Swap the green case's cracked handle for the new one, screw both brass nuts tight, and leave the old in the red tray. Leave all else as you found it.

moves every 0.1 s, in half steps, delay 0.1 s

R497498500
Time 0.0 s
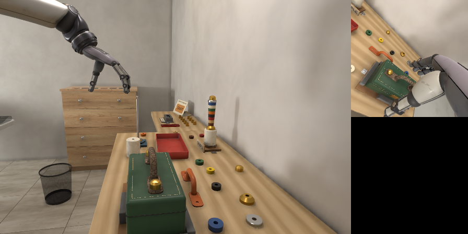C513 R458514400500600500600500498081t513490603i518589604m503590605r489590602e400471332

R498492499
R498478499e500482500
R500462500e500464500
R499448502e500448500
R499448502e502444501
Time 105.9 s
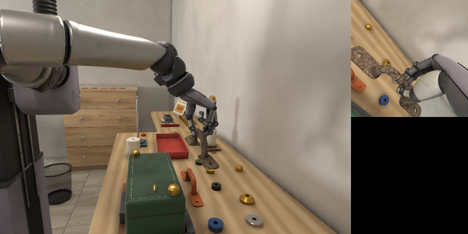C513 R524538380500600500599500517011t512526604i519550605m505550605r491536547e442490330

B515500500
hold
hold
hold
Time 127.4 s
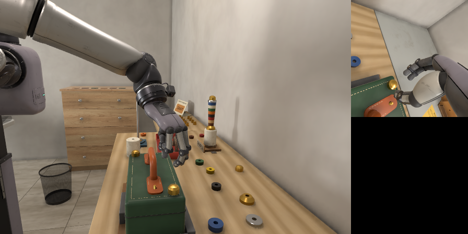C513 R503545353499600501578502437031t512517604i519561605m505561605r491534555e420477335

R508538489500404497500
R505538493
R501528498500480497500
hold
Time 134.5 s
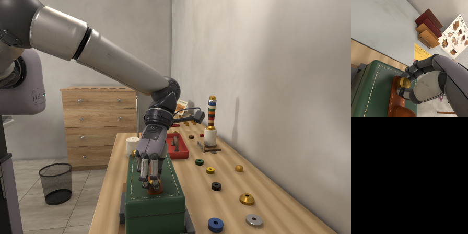C513 R493557352500600500451500413015t512524604i520552605m504553605r491536547e439483352

R498498503500648500500
R499498502500648500500
R499496502500648500500
R499496502500648500500
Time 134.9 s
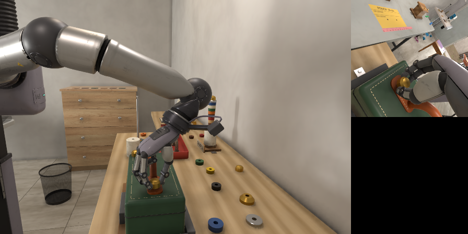C513 R493557352500600500403500477015t512524604i521552605m504553605r491536547e446492358

R499498502500648500500
R499498502500648500500t503519493i498490496
R499496502500640500500
R499496502502602501500
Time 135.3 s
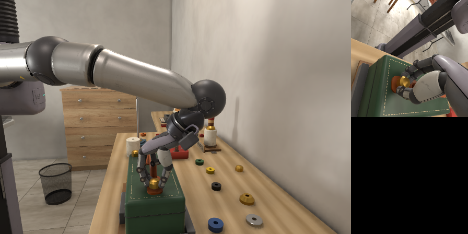C513 R493557352500600500417500556015t513525604i521553605m504553605r491536547e444498355

R499496502502558501500
hold
hold
hold
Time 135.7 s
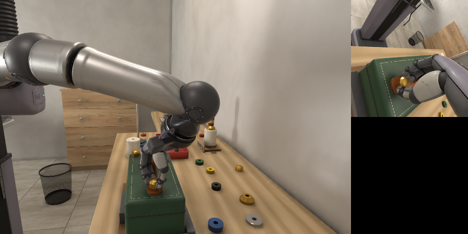C513 R493557352500600500434499575015t513524604i521553605m504553605r491536547e441497350

Rt501519493i497490497
R499496502500498500500t500510498i499495499m500494498
R499498502498494499500t501500500i501500500m500499500
R499498502498490499500t500498500i501501500m500501500
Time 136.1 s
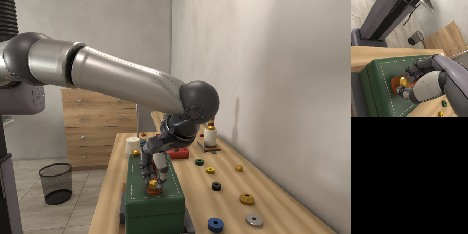C513 R493557352500600500433499574017t513523604i521554605m504553606r491536547e441497350

R500498500498486499500t500498500i500502500m500503500
R498500499500462500500t500498500i499502500
R498500499500422500500
R499500502500386500500i500500499m500500499
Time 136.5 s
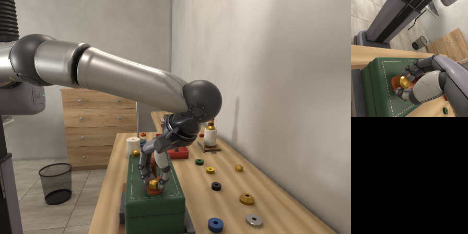C513 R494557352500600500420500560023t513521604i521556605m504557606r491536547e444498354

R500498503500366500500
R498496503500360500500
R497496500499356502500
R497496500498356499500
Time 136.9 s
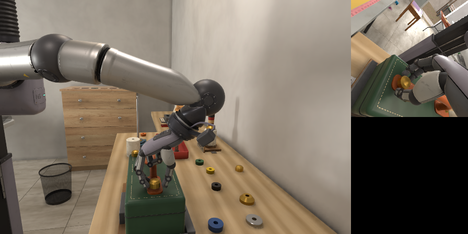C513 R494557352500600500401500488023t513521604i521556604m504557605r491536547e446494359

R499498502500356500500
R498498503500356500500i500499500e462448454
R496498502500356500500
R498496503500354500500i500500501m500501501r500499502
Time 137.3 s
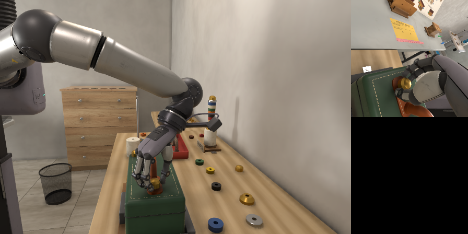C513 R494557352500600500440500420023t513521604i521556604m504556605r491536547e441485352

R498496503500354500500r500499503
R498498503498356499500m500501500
R497498505498356499500t499501500i499500500
R497498505500356500500
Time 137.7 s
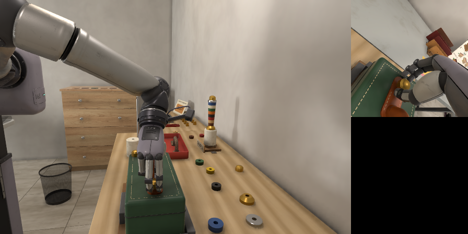C513 R494557352500600500517500401024t514520605i521556605m504557605r491535549e430481341

R497498505500356500500e395544406
R496498502500356500500
R496500502501356498500t499502499
R499498502500380497500
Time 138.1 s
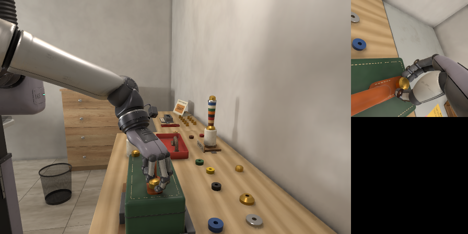C513 R493557352498600500583502444024t513521604i520556605m504557605r491535550e413489327

R500498503501422496500
Rt500499500r500500501
hold
hold
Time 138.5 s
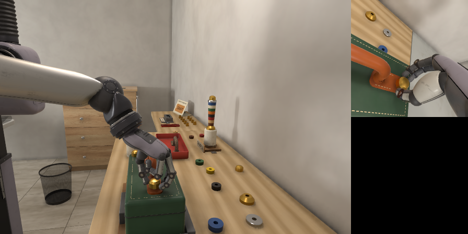C513 R493557352500600500597500475023t512521604i520556605m504557605r491535550e405497323

hold
hold
Rt500503500i500496500m501496500r500499505
Rm501495500
Rt500501500i500496500
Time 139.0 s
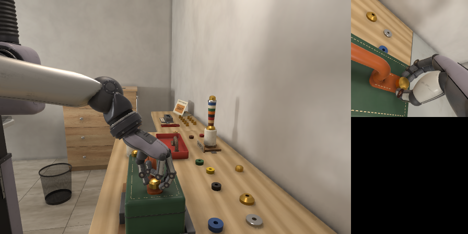C513 R493557352500600501597500475020t513521604i520554605m505554605r491534554e405497323

Rt500498500i499500500m500495500
Rt500503500i499498500m500499500
Rt501512497i499494498m500496498r500500499
Rt501516496i499492497m500494496r500500497
hold
R499500502498506499500i499492498m500493498r500500498
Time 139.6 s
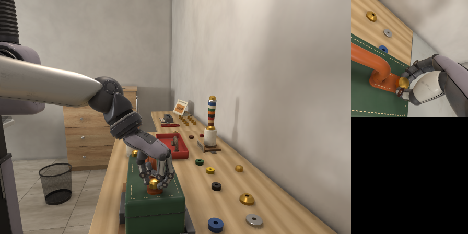C513 R493557352500600501597500475017t513523604i520553605m505552604r491534553e405497323

R499498502499544502500r500500498
R499500502499586502500r500500498
R499500502499622502500m499493497r500500498
R500500503498638499500t502515496i498491497m499492497r500500498
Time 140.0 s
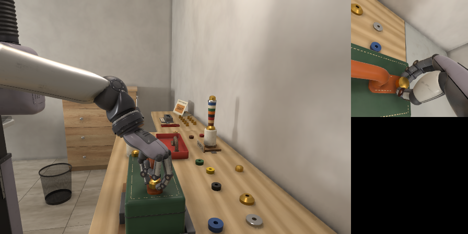C513 R493557352499600501581501442017t512523604i521553605m506552605r491534551e413488327

R500500503498646499500t502517495m499492496r500501498
R500500503498648499500t503520494i498490497m500492496r500501498
R500500503498648499500t503521493m500492496r500501498
R500500503498648499500
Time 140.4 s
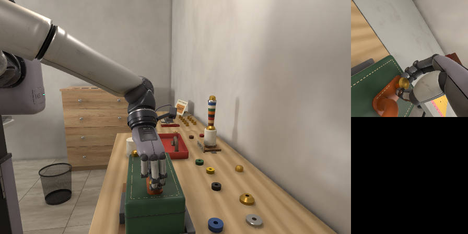C513 R493557352500600500513500401016t511522604i520551605m505551605r491535548e430480342

R500500503500648500500r500501499
R500500503500648500500
R500500503500648500500
R502500501500648500500
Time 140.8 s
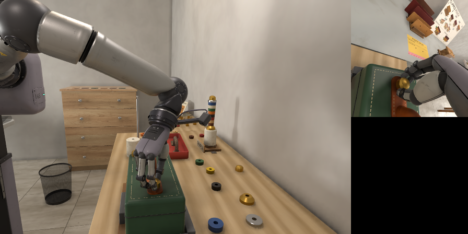C513 R493557352500600500436500423016t510523604i520551605m505552605r491536547e441485353

R502500501500650500500t506521493
R502500501501650498500
R502500501501648498500
R503500500501648498500t506520494i498489496m499490496
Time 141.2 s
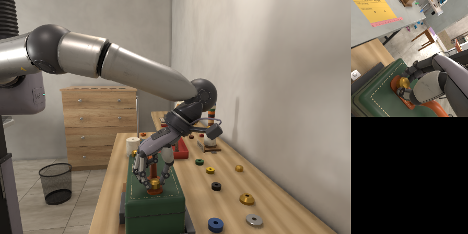C513 R493557352500600500400500495016t511524604i521552606m505552605r491536547e446495359

R501500498501648498500
R501498498500644500500
R500498497500608500500
R500498497502564501500
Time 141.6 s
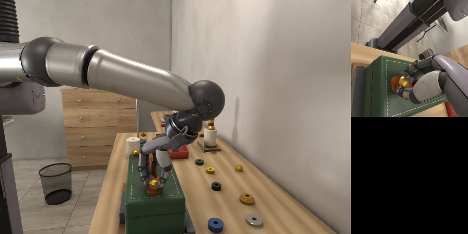C513 R493557353499600499425500566015t513524604i521552605m504551605r491536547e443498353

R500498497501528498500
hold
hold
hold
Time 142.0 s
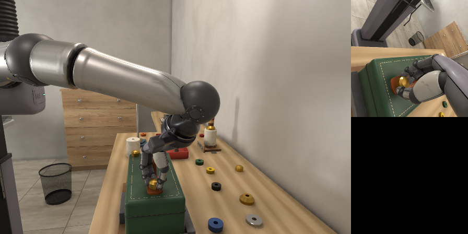C513 R493557353499600500433500575015t513524604i521553605m504552605r491536547e441497350

hold
R500498497500498500500t502511497i498493498m501495498
R500500497500494500500t500501500i500499500m500499500
R500500497500488500500t500499500i500501500m500501500
R498500499500478497500t500497500i500502500m499502500
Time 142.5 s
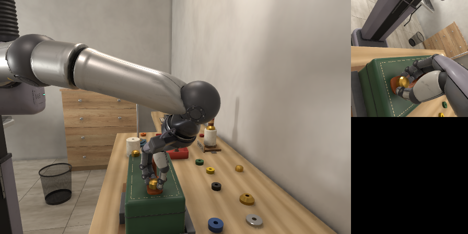C513 R494557352499600500432499573018t513523604i521554606m504553606r491536547e442498351

R498500499500442497500t500496500i500503500m500503500
R498500499500404497500t500497500
R499498502500374500500t500499500
R499496504499362502500m500500499
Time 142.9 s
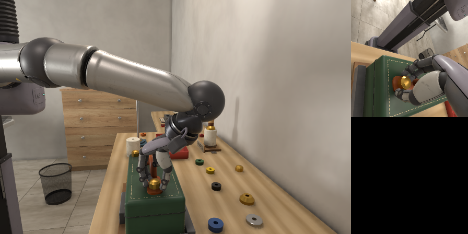C513 R494558352501600500407501537024t513520604i521557606m504557606r491536547e445498357

R498496503499356502500
R497496500500356500500
R497496500500354500500m500499499
R497496500500356500500i500501500m500500499r500499501
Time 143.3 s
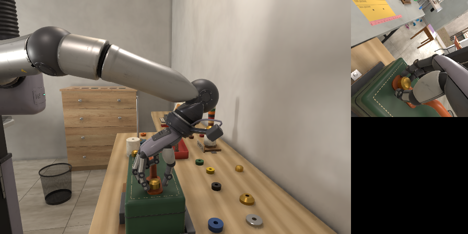C513 R494558352500600500409500459024t513520604i521557606m504557605r491536547e445491357

R498498503498356499500m500501500r500499502
R498498503500356500500t500501500i499501499r500499504
R498498503500356500500i499500499m501501501r500499505
R498498503500356500500r500499504
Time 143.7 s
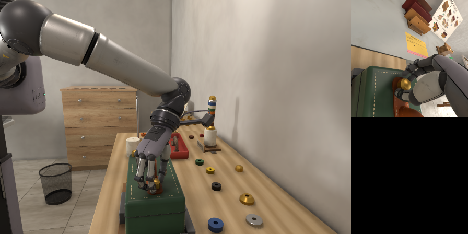C513 R494557352500600500467500406025t513520604i520558605m504558605r491535551e437483349

R497498505500356500500
R497498505500356500500r500500501
R495498504500354500500e399530407
R497498505501354498500t499502500
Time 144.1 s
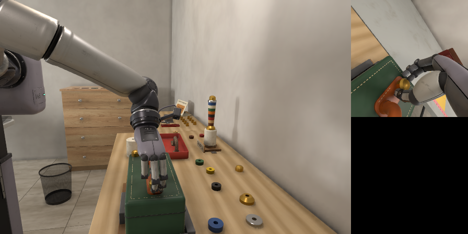C513 R494557352499600500545501411026t513520605i520558605m505558605r491534553e424482336

R498498503501356498500
R498498503500364497500
R500498503498400496500
hold
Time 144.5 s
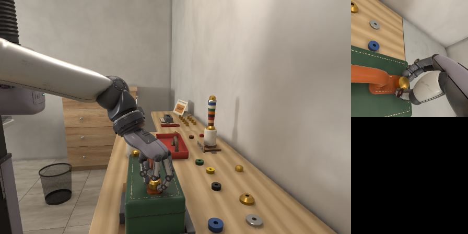C513 R493557352499600500594501466024t512521605i520558605m505558605r491534553e407494324

Rr500500501
hold
hold
hold
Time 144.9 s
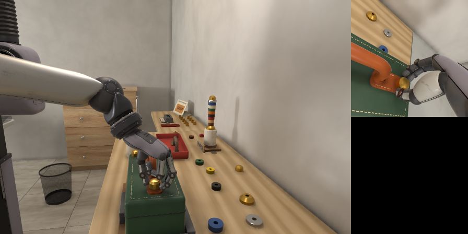C513 R494557352500600500597500475024t512521605i520558605m505558605r491534554e406496323

Ri500496500m500495500r500500501
hold
Ri500496500m500495500
Ri500496500m500495500
Ri500496500m500495500
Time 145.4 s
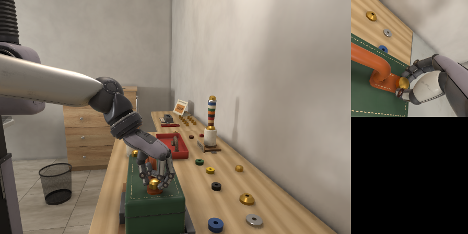C513 R494557352500600500597500475019t512520605i521553605m505552606r491534555e406496323

Rt501505499i499499500m500498499
Rt501514496i499496498m500496497r500500499
Rt502521493i498493497m500492495r500500497
R499500502500522500500t502522493i498491497m500491496
R499498502502564501500i498490497m500490496
R499498502500606500500r500500498e579424548
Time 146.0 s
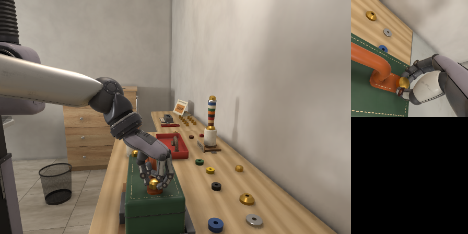C513 R493557352500600500595500469016t513523604i520553605m505552605r491534553e408493324

R499500502500632500500r500500498
R500500503498644499500r500500498
R500500503498646499500
R500500503498648499500r500501498
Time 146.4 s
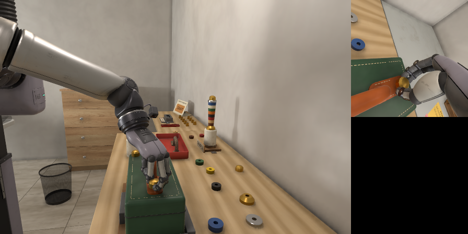C513 R493557352500600501552501415016t512523604i520553605m506551605r491534550e424482336

R500500503500648500500
R500500503500648500500
R500500503500648500500t504522493i499492497r500501498
R500500503500648500500
